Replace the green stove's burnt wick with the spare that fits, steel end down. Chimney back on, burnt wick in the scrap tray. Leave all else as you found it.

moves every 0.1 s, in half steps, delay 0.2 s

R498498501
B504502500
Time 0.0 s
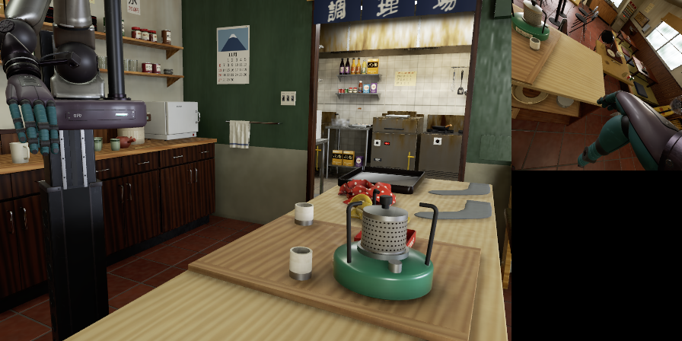C510 R400522440500600500562500422096t515488623i521606624m504606625r487607622l472604602e388396505

B515507500
R501500502 B530513500
B543518500
B551522500
B553523499
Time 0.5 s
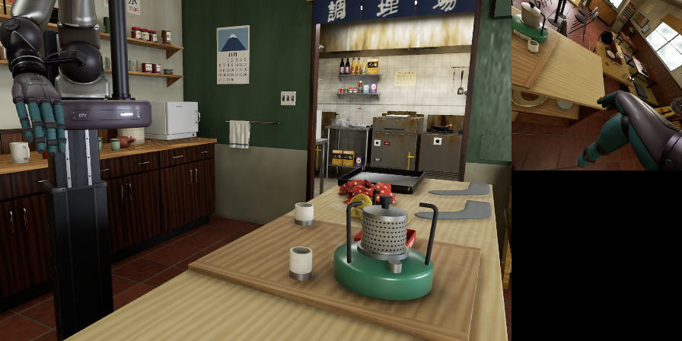C510 R409522434500600500562500422096t515488623i521606624m504606625r487607622l472604602e398396499

B549521499
B540517500
B527512500
B512505500
hold
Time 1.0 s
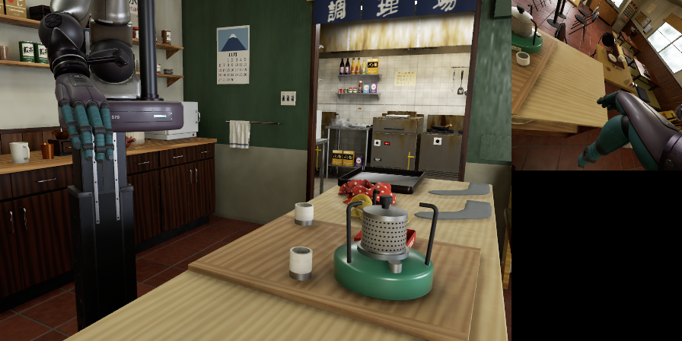C510 R433522422499600500562501422096t515488623i521606624m504606625r487607622l472604602e420396488

hold
hold
hold
hold
hold
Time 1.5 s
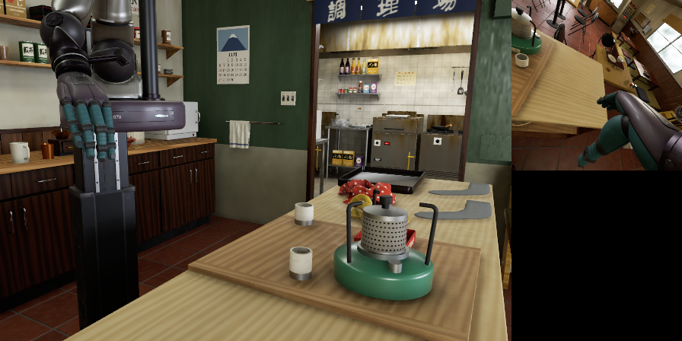C510 R432522422500600500562500422096t515488623i521606624m504606625r487607622l472604602e420396487

hold
hold
hold
Ri501500500r500494501l500499500
Ri502500500m501500500r500467498l502482507
Rm502500500r502438474l505451500
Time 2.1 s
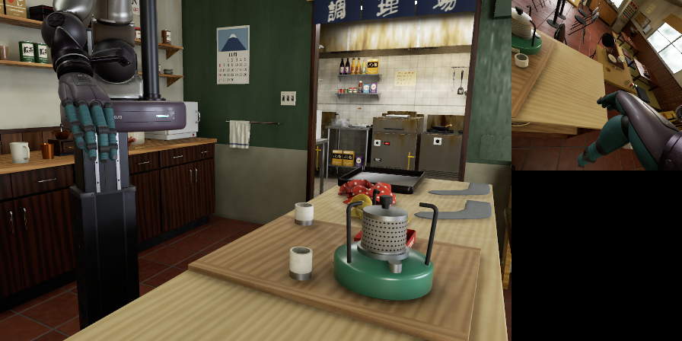C510 R433522422500600500562500422096t515488623i521606624m504606625r487605622l472604602e421396487

Ri502500500m502500500r502445453l507438474
Rr503470452l505457455
Rl503485459
Rl500499480
Rl501500494
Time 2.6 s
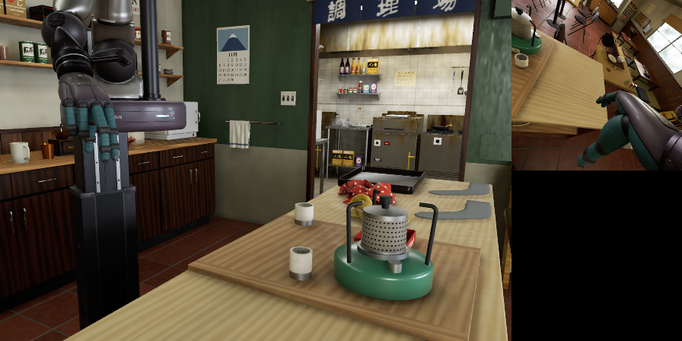C510 R433522422500600500562500422096t515488623i524605624m506606625r490540572l478538567e421396487

R510500502t500510501i500486501m500489500r500501496l500500498
R535502505500502500500t500512501i500485501m500488500
R568504508500504500500t500514501i500487500m500488500
R603508513500506500500t500512500i500489500m500488500
R628510516500506500500t500513500i500488500m500488500
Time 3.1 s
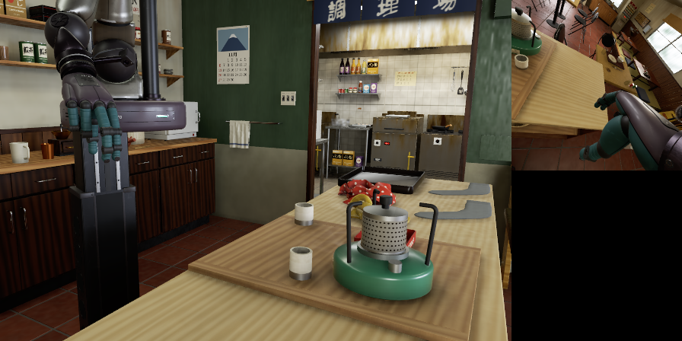C510 R437523422500600500561500421078t515500624i524590625m506595625r490540566l478539560e422396488

R642510519500508500500t500512500i500488500m500488500
R647512521500508500500t500511500i500490500m500488500
R649512520500508500500t500509500i500495500m500493500
R649510520499508498500t500502500i500497500m500495500
R649510520499508498500t500502500m500497500
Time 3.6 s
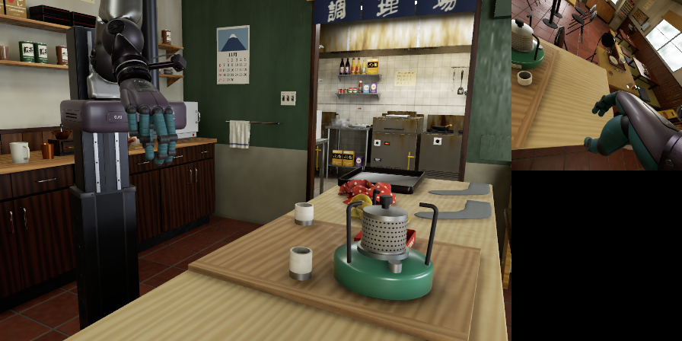C510 R463525425499600500557501418043t515517624i524574626m506576625r490540566l478539560e433398490

R649510520499508498500t500501500i500498500
R651510520500508500500t501510499i499495499m500495499r500500498l501501498
R651512520500508500500t500503500i500499500m500498500r501500500l501500500
R651512520500508500500t500499500i500502500m500501500
R651512520499508498500t499496500r500500501
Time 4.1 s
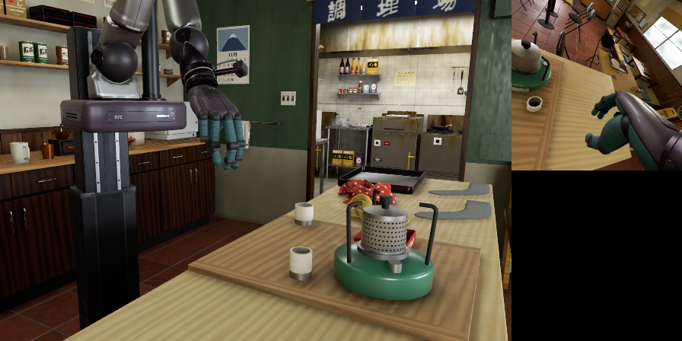C510 R493527428499600500553501415032t516524624i523570625m506571625r490540565l479539559e450404495

R650510518499508498500
R648510518499508498500e568554508
R648510518499508498500
R648510518499508498500
R648510518500508500500
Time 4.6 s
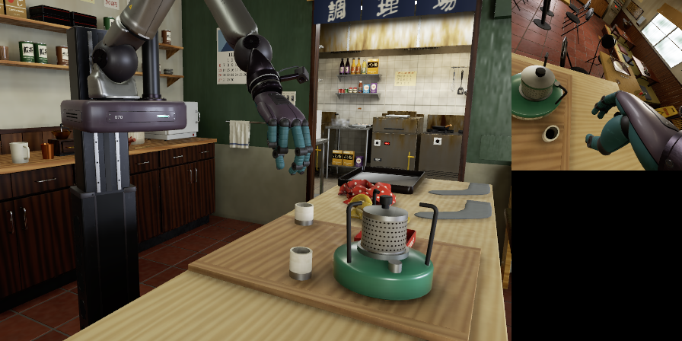C510 R523530432500600500548500412039t515520624i524574625m506574625r490540566l479539560e464413498

R648512518500508500500
R646514517500508500500
R637516517499508498500
R616518514499506498500
R584518510
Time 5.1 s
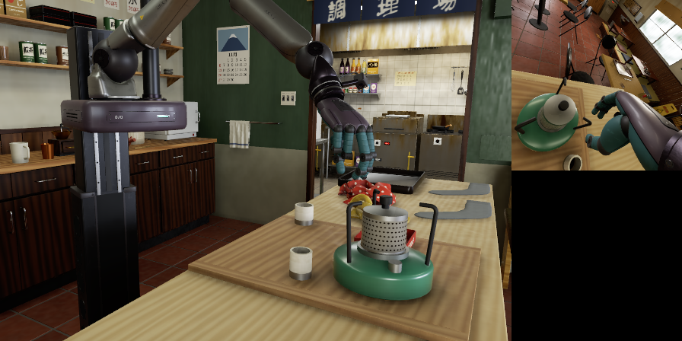C510 R552533435499600500543501410039t515520624i524574625m506574625r490540566l479539560e477428497

R551516507499502498500
R523512503
hold
hold
R498500501
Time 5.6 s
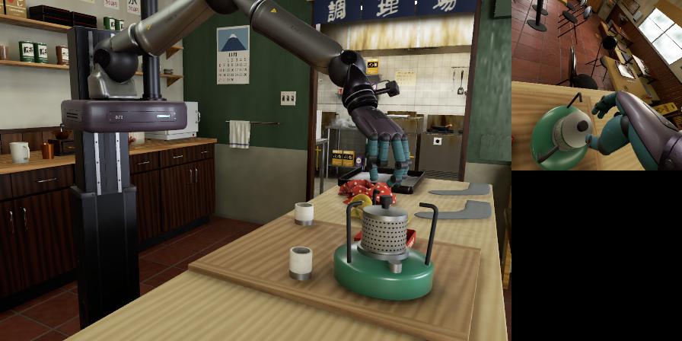C510 R563536436500600500542500409039t515520624i524574625m506574625r490540566l479539560e482438497

hold
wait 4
R494496500
R492496501
hold
hold
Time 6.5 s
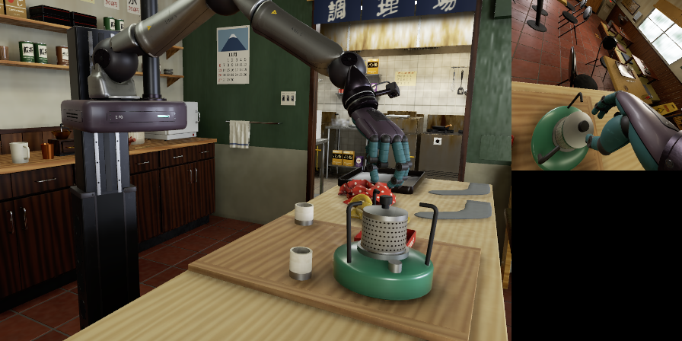C510 R563536436500600500542500409039t515520624i524574625m506574625r490540566l479539560e482438497

hold
R503514503t500502500i500498500m500498500
R507530506500502500500t501505500r500500499l500500499
R507548506t500501500i500499500m501500500r500500499l500501500
R503552503t500507499i500497499m500497499l500500499
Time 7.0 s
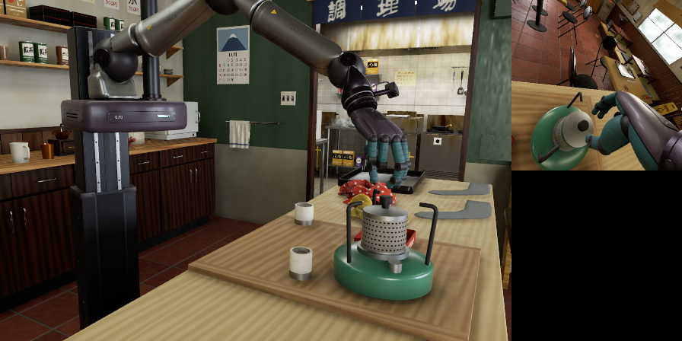C510 R563538436500600500541500409036t515522624i524572625m506572625r490540566l479539560e483439497

R501542502t500503500i500495500m500495500r500500501l500500501
R498530501t500504500m500496500l500499500
Rt501510498i499495499m500495499r500500499l500500499
Rt500502500i500496500m500496500r500500499l501500500
Rt500501501i500496501m500496501r499500500
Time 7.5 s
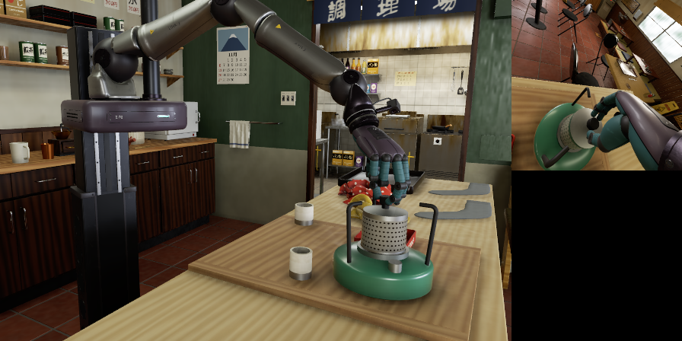C510 R564546437500600500541500409024t515529624i523567625m506568625r490540566l479539559e485445497

Rt500495501i500503501m500497501r500500501l500500501
Ri500503500m500495500
Rt500497500m500494499
Rt500509498i500493498m500496498r500500499l500500499
Rt501521494i499487497m500493496r500500497l501500497
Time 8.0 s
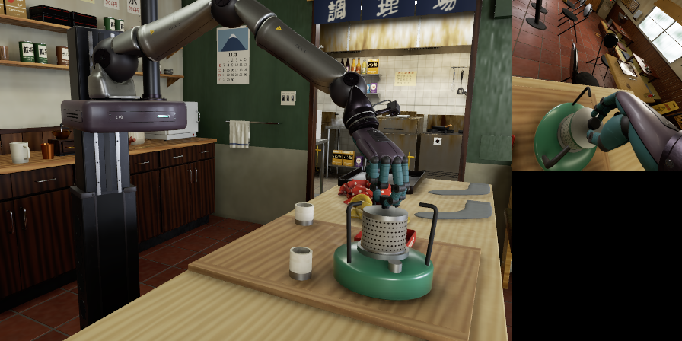C510 R564546437500600500541500409024t515526624i524568626m506561625r490540566l478539560e485445497

Rt502525492i498485496m499491495
Rt502518495i499491498m499492496r500500497l501501497
Rt502517495r500500497l501501497
Rr500500497
Rr500500497l500500498
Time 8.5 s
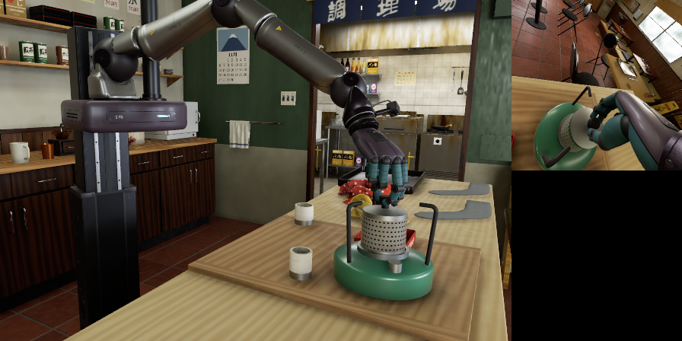C510 R564546437500600500541500409015t515531624i524563625m506560624r490540562l479540556e485445497

Rm500493497r500500497l500500498
hold
Ri498490497r500501498l500501498
R496494502
R496482502
R496464502r499501499l500501499
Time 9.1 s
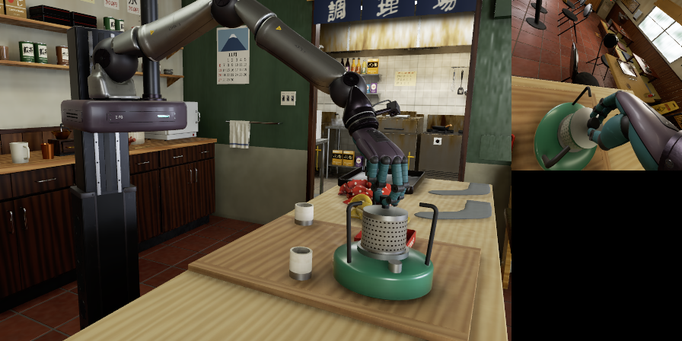C510 R564546437500600500541500409015t515531624i524563625m506560624r490541558l479541552e485445497

R497444499t502518494
R496428500t502521493i498488496m500492497r500501499
R497402499t502523491i498487495m500491496r500501499e473448492
R496382500t503524491i497486495m500490496
R496362500t503526490i497484494m500488495r500501499
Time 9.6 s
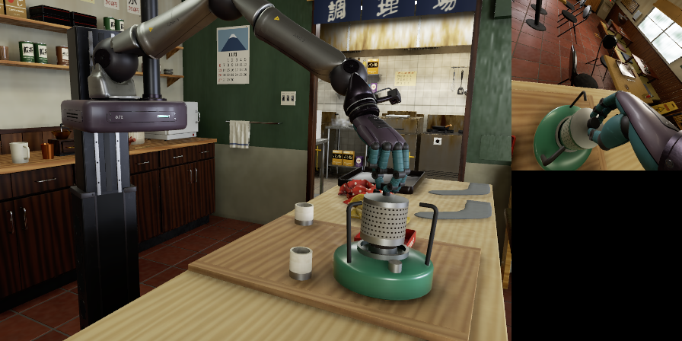C510 R564536437500600500541500409015t515532624i524563625m506560624r490542557l478542551e483439497

R491358504500498500500t503525490
R481374523500496500500
R465400547500492500500
R446444574500488500500
R431486596500484500500
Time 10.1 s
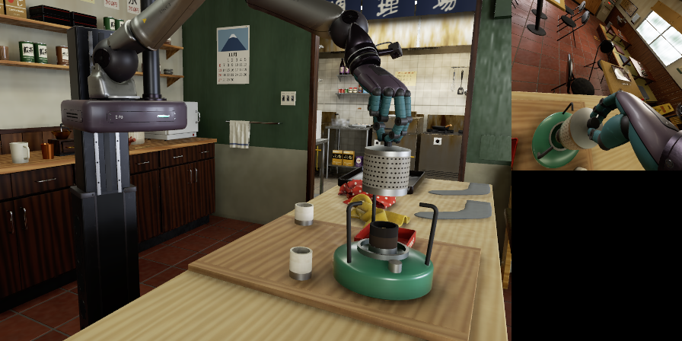C510 R563512439500600500542500409014t515532624i524563625m506560624r490543556l478542551e474424499

R426530602500484500500
R425562601500484500500
R428584597501484502500
R431594594501484502500
R433598589501486502500
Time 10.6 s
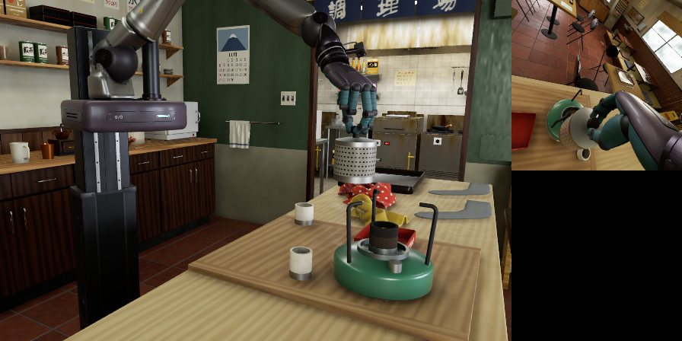C510 R550517458500600499551499414014t515532624i524563625m506560624r490543556l478542551e468413511

R437602583502486499500
R449614565502490499500
R465626545
R480630524500496500500
R489626511
